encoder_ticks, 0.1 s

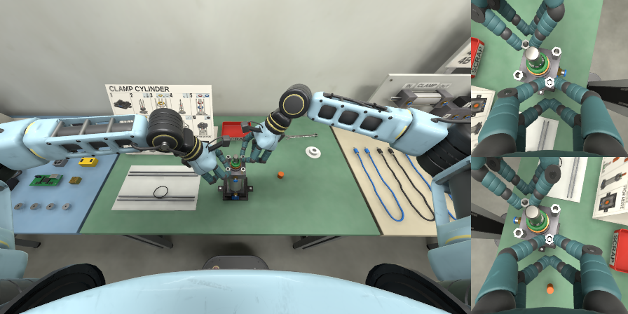R joints 84 43 -89 106 103 -68 48, 433 -43 189, -9 45 -89, 98 21 0, 7, tips 18 -12 130, 19 12 130, -19 6 128, -19 -5 128. L joints 90 51 -96 129 -94 58 -89, 379 42 187, 9 -44 -89, -98 -21 0, 7, tips 19 12 130, 19 -11 130, -19 -5 128, -19 5 128. Torso joints 777. Base. Head 0 54. Camera 127 0 616, 58 0 -81, 0 -100 0
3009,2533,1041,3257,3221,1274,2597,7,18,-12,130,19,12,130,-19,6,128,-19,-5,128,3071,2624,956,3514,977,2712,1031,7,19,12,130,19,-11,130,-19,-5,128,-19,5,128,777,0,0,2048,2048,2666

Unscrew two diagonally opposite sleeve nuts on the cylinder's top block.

2998,2445,1063,3115,3292,1153,2315,0,18,3,123,19,-11,118,-19,-11,118,-19,12,118,3075,2605,947,3593,802,2757,1416,0,19,-3,123,19,12,118,-19,12,118,-19,-12,119,777,0,0,2048,2048,2666
